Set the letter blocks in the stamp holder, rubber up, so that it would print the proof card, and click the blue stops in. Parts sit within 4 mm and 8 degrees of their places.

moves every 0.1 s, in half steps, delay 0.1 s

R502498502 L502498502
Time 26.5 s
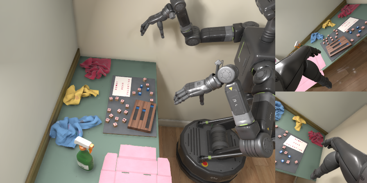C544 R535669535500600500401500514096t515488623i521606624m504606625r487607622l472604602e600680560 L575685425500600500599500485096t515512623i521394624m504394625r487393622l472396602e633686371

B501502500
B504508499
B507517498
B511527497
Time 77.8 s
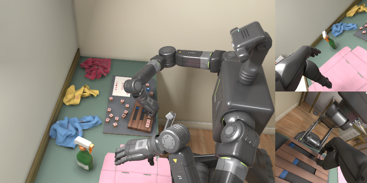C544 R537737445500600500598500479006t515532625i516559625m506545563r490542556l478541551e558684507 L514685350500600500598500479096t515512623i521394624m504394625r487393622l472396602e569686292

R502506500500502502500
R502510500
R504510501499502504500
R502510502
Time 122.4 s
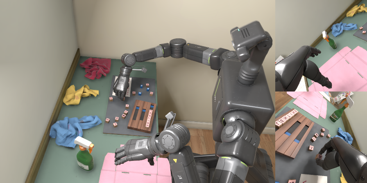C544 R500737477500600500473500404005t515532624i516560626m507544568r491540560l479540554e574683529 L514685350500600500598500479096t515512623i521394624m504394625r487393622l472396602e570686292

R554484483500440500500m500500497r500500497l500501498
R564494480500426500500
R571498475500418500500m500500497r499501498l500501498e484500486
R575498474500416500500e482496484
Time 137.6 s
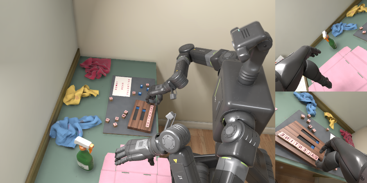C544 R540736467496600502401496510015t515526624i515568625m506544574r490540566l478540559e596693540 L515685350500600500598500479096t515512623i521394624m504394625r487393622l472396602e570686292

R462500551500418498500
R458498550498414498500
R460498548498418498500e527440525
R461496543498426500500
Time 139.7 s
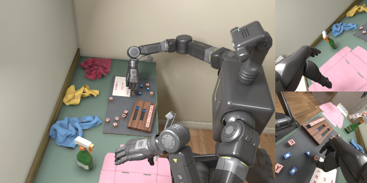C544 R515740496500600500506500400015t515526624i515568625m506544574r490540566l478540559e584682537 L514685350500600500598500479096t515512623i521394624m504394625r487393622l472396602e570686292

hold
R502496500
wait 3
R502508502
R502520502
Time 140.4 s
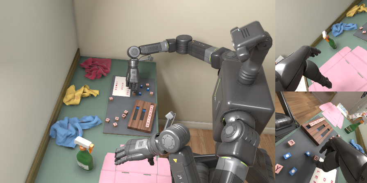C544 R515740496500600500506500400015t515526624i515568625m506544574r490540566l478540559e584682537 L514685350500600500598500479096t515512623i521394624m504394625r487393622l472396602e570686292

R502528500e496506497
R502526500
R502522500
R502514500
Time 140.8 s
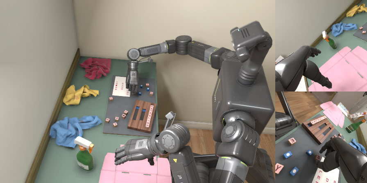C544 R515744496500600500506500400015t515526624i515568625m506544574r490540566l478540559e583683537 L514685350500600500598500479096t515512623i521394624m504394625r487393622l472396602e570686292

R502508500
hold
hold
hold
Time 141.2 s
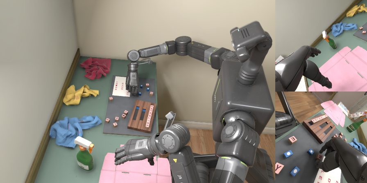C544 R515747496500600500506500400015t515526624i515568625m506544574r490540566l478540559e583684537 L514685350500600500598500479096t515512623i521394624m504394625r487393622l472396602e570686292

Rt500502500i500498500
Rt500505500i500496500
Ri500496500
Rt500504500i500496500
Rt500504500i500496500
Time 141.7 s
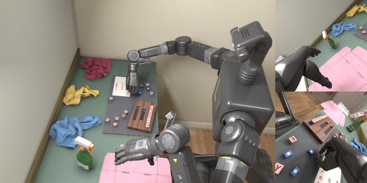C544 R515747496500600500506500400009t515531624i515564625m506544574r490540566l478540559e583684537 L514685350500600500598500479096t515512623i521394624m504394625r487393622l472396602e570686292

Ri500495500
Rt500504500i500495500
Rt500503499i500496499
Rt501509497i502492497m500500497r500500497l501500498
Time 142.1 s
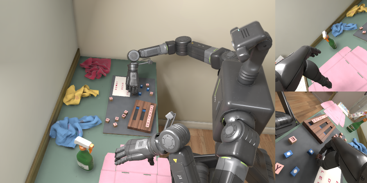C544 R515747496500600500506500400006t515532625i515561626m506544574r490540566l478540559e583684537 L515685350500600500598500479096t515512623i521394624m504394625r487393622l472396602e570686292

Rt501513495i502488495
R500496500t501512496i502489496m500500497r500500497l501500497
R502482500t501513496i502488496m500500497r500500497
R502466500m500500497r500500497l500500498
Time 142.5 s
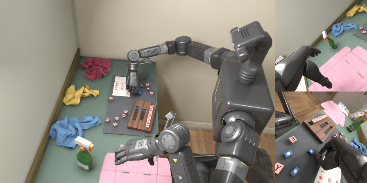C544 R515746496500600500506500400004t515533624i516561625m507544570r490540562l479540556e583684537 L514685350500600500598500479096t515512623i521394624m504394625r487393622l472396602e570686292

R503446494m500500497r500500497l500500498
R504440483500502500500
R512452454500506500500m500500497r500501497l500501498
R520474423500512498500e503488506
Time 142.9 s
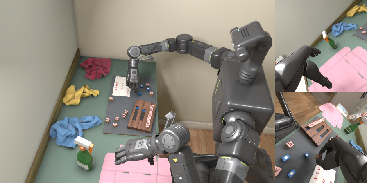C544 R515737494500600500506500400004t515533624i516561625m507544567r490540560l479540554e584681538 L514685350500600500598500479096t515512623i521394624m504394625r487393622l472396602e570686292

R527490394500516500500m500500497r500501498l500501498
R528494377500520500500
R531498369500520500500m500501498r499501498l500501498
R533500367500520500500
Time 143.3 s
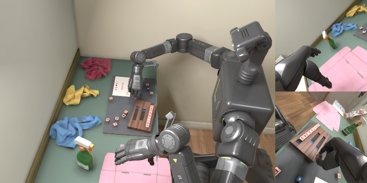C544 R521735471500600501493501400005t515533624i516561625m507544564r490541557l478541552e583681537 L515685350500600500598500479096t515512623i521394624m504394625r487393622l472396602e569686292

R532502373498520500500e469502476
R529502383498520500500
R522504408498516500500
R516508437498510500500
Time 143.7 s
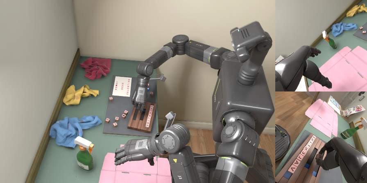C544 R526736449500600500482500402005t515533624i516561625m507545563r490542556l478542551e576681532 L515685350500600500598500479096t515512623i521394624m504394625r487393622l472396602e569686292

R508506471
R505502491500502500500
hold
R502498502
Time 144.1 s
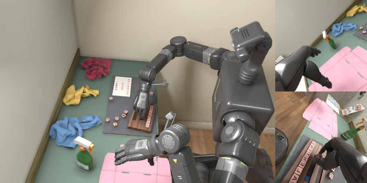C544 R527737445500600500479500402005t515533624i516561625m507545563r490542556l478542551e575682531 L514685350500600500598500479096t515512623i521394624m504394625r487393622l472396602e569686292

hold
R502500500498502500500
R500504502498504502500
R500508502498506502500t502512496i501488496r500501500
R502510504498506502500
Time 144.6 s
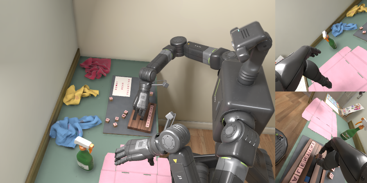C544 R526738445499600500477499403005t515533624i516561625m507545563r490542556l478542551e576682531 L514685350500600500598500479096t515512623i521394624m504394625r487393622l472396602e569686292

R502510502
R502510502
R500512502
R502512500
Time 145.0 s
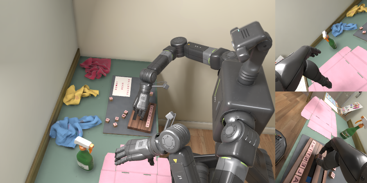C544 R527740445499600499476499403005t516533624i516561625m507545563r490543556l478542551e576684531 L515685350500600500598500479096t515512623i521394624m504394625r487393622l472396602e569686292

R502510500
R502508500
R500508500
hold
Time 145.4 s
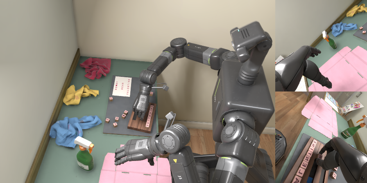C544 R527742444499600499476499403005t516533624i516561625m507545563r490543556l478542551e576685531 L514685350500600500598500479096t515512623i521394624m504394625r487393622l472396602e569686292

hold
hold
Rt501509498i501491498
Rt500503499i500497499
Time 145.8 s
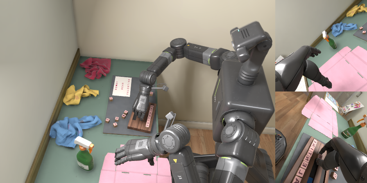C544 R526743444499600499476499403005t516533624i515561625m507545563r490543556l478542551e576685531 L515685350500600500598500479096t515512623i521394624m504394625r487393622l472396602e569686292

Rt500499500i500501500
Rt500499500
Rt500498500i500502500
Rt500498500i500502500
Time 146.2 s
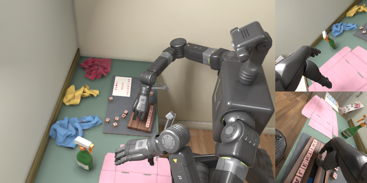C544 R526743444499600499476499403008t515531624i515562625m507545563r490543556l478542551e576685531 L514685350500600500598500479096t515512623i521394624m504394625r487393622l472396602e569686292

Rt501496500i500504500
Rt500496500m500500502r500498502l500499501
Ri500503500m500501504r500498506l501498505
Rm500498508r500500505l500499504
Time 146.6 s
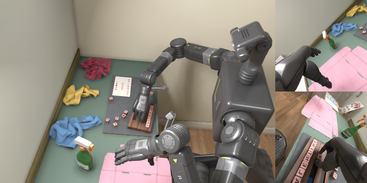C544 R526743444499600499476499403015t516527624i515567625m507545565r490541558l478540553e576685531 L515685350500600500598500479096t515512623i521394624m504394625r487393622l472396602e569686292

Rm500497505r500500503l500499503
Rm499500504r500500502l501498503
Rt500499500m500500502r500500502
Rm500500502r500500502l501499502
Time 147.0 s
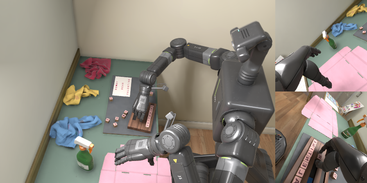C544 R526743444499600499476499403015t515526624i516568625m506543572r490541563l479538557e576685531 L514685350500600500598500479096t515512623i521394624m504394625r487393622l472396602e569686292

R502496502m500500502r500500502l500500501
R502486502m500500502r500500502l500500501
R502472502500502500500r500500502l500501501
R497462504500508500500
R491462511500520500500r500499501l500501501
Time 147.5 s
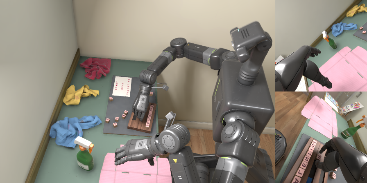C544 R526740444499600499475499403015t515526624i516568625m507543574r490541565l479539559e576683531 L514685350500600500598500479096t515512623i521394624m504394625r487393622l472396602e569686292

R477474523500542500500e510478515
R464488533500564500500
R451498543500582500500
R445498545500592500500
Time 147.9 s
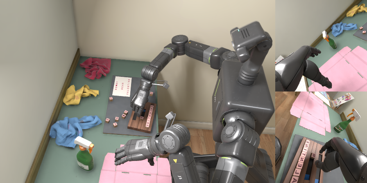C544 R521736449499600500448499415015t515526624i516568625m507543574r490540566l479539559e578681534 L515685350500600500598500479096t515512623i521394624m504394625r487393622l472396602e570686292

R444498548500596500500
R444496548500600500500
R444500548500598500500
R441498546500598500500
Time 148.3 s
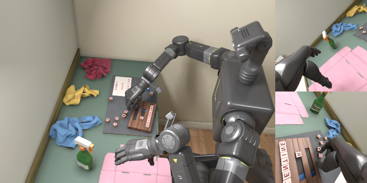C544 R511736457500600500408500460015t515526624i516568625m507543574r490540566l479539559e578684532 L515685350500600500598500479096t515512623i521394624m504394625r487393622l472396602e570686292

R442500548500598500500e462518459
R442498548500600500500e455512451
R444498548502598500500e452510444
R444498548502598500500e449510436
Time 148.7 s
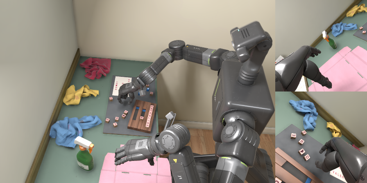C544 R500736466500600499403500522015t515526624i516568625m507543574r490540566l479539559e570687524 L514685350500600500598500479096t515512623i521394624m504394625r487393622l472396602e570686292

R446500547502598500500e449510430
R446500547500598500500e448506424
R445504545500594500500e449504418
R451512543500588500500e455502415
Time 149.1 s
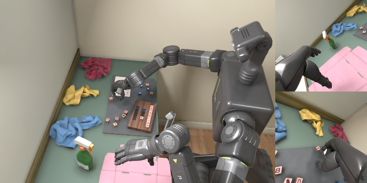C544 R489736475500600500434500575015t515526624i516568625m507543574r490540566l479539559e561688511 L514685350500600500598500479096t515512623i521394624m504394625r487393622l472396602e570686292

R464520533500568500500
R477520523500548500500
R490514513500524500500
hold
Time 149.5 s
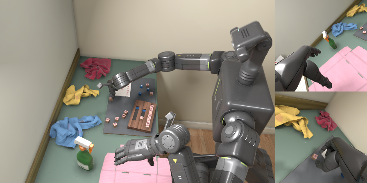C544 R482740480500600499470501595015t515526624i516568625m507543574r490540566l479539559e556689500 L514685350500600500598500479096t515512623i521394624m504394625r487393622l472396602e570686292

hold
hold
R500508500
R500518500
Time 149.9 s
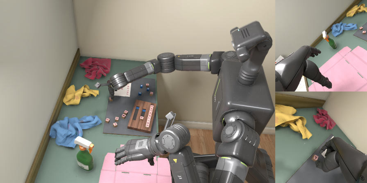C544 R482740481500600500472500596015t515526624i516568625m507543574r490540566l479539559e556689499 L515685350500600500598500479096t515512623i521394624m504394625r487393622l472396602e570686292

R500526500
R502526502
R502522502
R502516502
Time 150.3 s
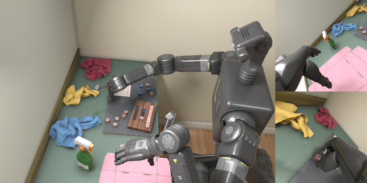C544 R481746481500600500472500596015t515526624i516568625m507543574r490540566l479539559e556692498 L514685350500600500598500479096t515512623i521394624m504394625r487393622l472396602e570686292

hold
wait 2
Rt500502500i500498500
Rt500504500i500495500
hold
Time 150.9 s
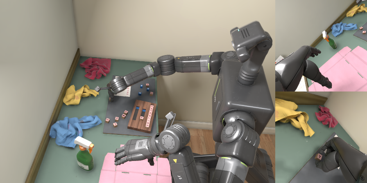C544 R481747481500600500472500596014t515527624i516567625m507543574r490540566l479539559e557692498 L514685350500600500598500479096t515512623i521394624m504394625r487393622l472396602e570686292

Rt500503500i500495500
Rt499503500i500495500
Ri500495500
Rt500501500
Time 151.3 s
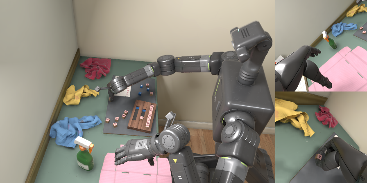C544 R481747481500600500472500596007t515530624i516562626m507543574r490540566l479539559e557692498 L514685350500600500598500479096t515512623i521394624m504394625r487393622l472396602e570686292

Rt501503499i501495498
Rt501509498i501491497m500500498r500500497l500500498
Rt501513496i502489496m500500497l501500497
R502496500m500500497r500500497
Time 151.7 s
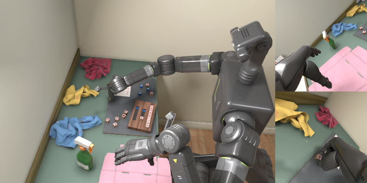C544 R481747481500600500472500596006t515530624i516559625m507543573r490540564l478539558e557692498 L514685350500600500598500479096t515512623i521394624m504394625r487393622l472396602e570686292

R502484500t501513496i502488496m500500497r500500497l501501497
R502466500m500500497r500500497
R504446501500496500500m500500497r500500497l500500498
R508438499502488500500m500500497r500500497l500500498
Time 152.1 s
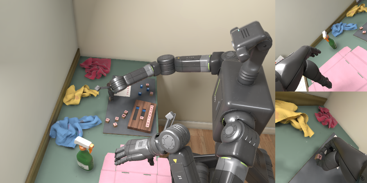C544 R481743481500600500472500596005t515531624i516559625m507543569r490540561l479540555e556690499 L514685350500600500598500479096t515512623i521394624m504394625r487393622l472396602e570686292

R515452494500466500500e510478543
R523474487500446500500m500500497r500501498l500501498e522488562
R530492484500426500500e536496576
R536498479500414498500e545500579
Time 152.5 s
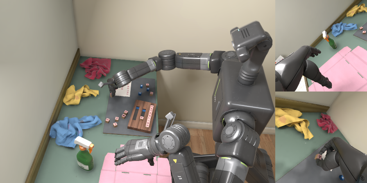C544 R483735479500600500455500589005t515531624i516559625m507544566r490540558l479540553e558687506 L514685350500600500598500479096t515512623i521394624m504394625r487393622l472396602e570686292

R537498477500410498500m500501498r500501499l500501499e550496576
R537498477500408498500e552492572
R537498477498408500500e551490568
R537498477498408500500t502512497m500501499r499501499l500500499e550488562
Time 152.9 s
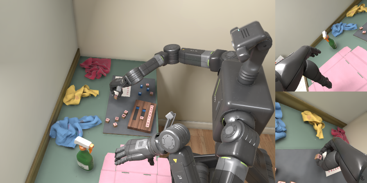C544 R490735475501600501410500545006t515531624i516559625m507545563r490541557l478542551e569686523 L515685350500600500598500479096t515512623i521394624m504394625r487393622l472396602e570686292

R537498477498408500500e547488554
R535496477498408500500e540484545
R536498479498408500500e535482538
R536498479498408500500
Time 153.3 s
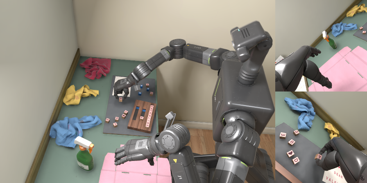C544 R497736470500600501401500487006t516531624i516559625m507545563r490542556l478542551e577684532 L514685350500600500598500479096t515512623i521394624m504394625r487393622l472396602e570686292

R536498479498408500500
R535498477500408500500
R533498478500408500500
R535498477500408500500
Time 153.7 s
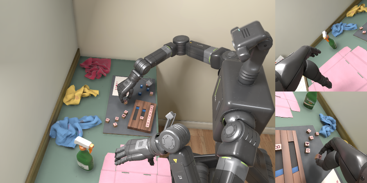C544 R503736466500600501421500439006t516531624i516559625m507545563r490542556l478542551e579682534 L515685350500600500598500479096t515512623i521394624m504394625r487393622l472396602e570686292

R535498477498408498500
R537498475498406498500
R537498477498406500500
R537498475500406500500
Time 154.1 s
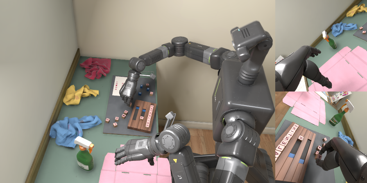C544 R510736461500600500475500403006t516531624i516559625m507545563r490542556l478542551e575684530 L514685350500600500598500479096t515512623i521394624m504394625r487393622l472396602e570686292

R537498477500406500500e456502455
R535496475500406500500e451496450
R536498479500408500500e453494448
R535498477500408500500e454496441
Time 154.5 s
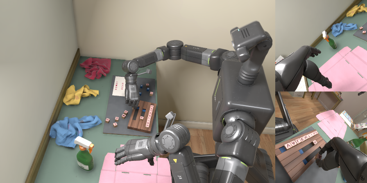C544 R516736457500600500534500406006t516531624i516559625m507545563r490542556l478542551e566684521 L514685350500600500598500479096t515512623i521394624m504394625r487393622l472396602e570686292

R537498477500408500500e456494441
R537498477500408500500e458494439
R536500479500412500500e464494442
R534504479500418500500e469494446
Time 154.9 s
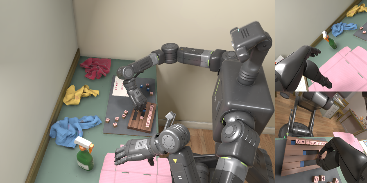C544 R523736452500600500581500442006t516531624i516559625m507545563r490542556l478542551e559683510 L514685350500600500598500479096t515512623i521394624m504394625r487393622l472396602e570686292

R526506484500434500500
R519508489502454500500
R510506497502478500500
R504502499500492500500
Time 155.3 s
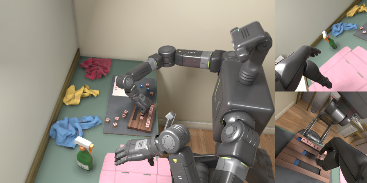C544 R527737449500600500597500475006t516531624i516559625m507545563r490542556l478542551e556683505 L514685349500600500598500479096t515512623i521394624m504394625r487393622l472396602e570686292

hold
hold
hold
R502500500
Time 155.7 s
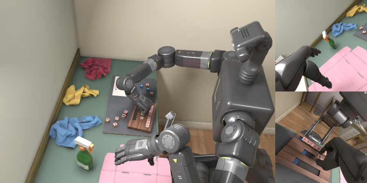C544 R527737449500600500598500479006t516531624i516559625m507545563r490542556l478542551e556683504 L514685350500600500598500479096t515512623i521394624m504394625r487393622l472396602e570686292

R504504499
R504508499
R504510499
R502510502498502500500
R502510502
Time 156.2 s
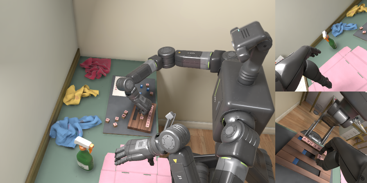C544 R528739449500600500598500479006t516531624i516559625m507545563r490542556l478542551e556684504 L514685350500600500598500479096t515512623i521394624m504394625r487393622l472396602e570686292

R502510502
R502510500
R502510498
R502510498
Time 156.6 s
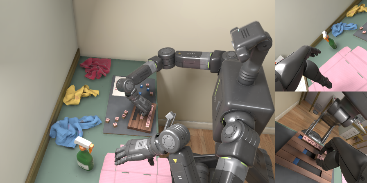C544 R528741449500600499598500478006t516531624i516559625m507545563r490542556l478542551e556685503 L514685350500600500598500479096t515512623i521394624m504394625r487393622l472396602e570686292

R502508500
hold
hold
hold
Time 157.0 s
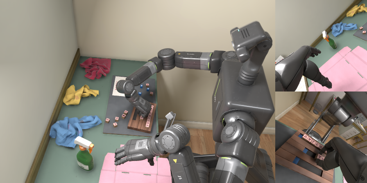C544 R528743448500600499598500478006t516531624i516559625m507545563r490542556l478542551e556686503 L514685350500600500598500479096t515512623i521394624m504394625r487393622l472396602e570686292

Rt500510497i501491497r500501500
R502498500t500503499i500497499
Rt500499500i500501500r500499500
Rt500499500i500501500r500499500
Rt500498500i500502500
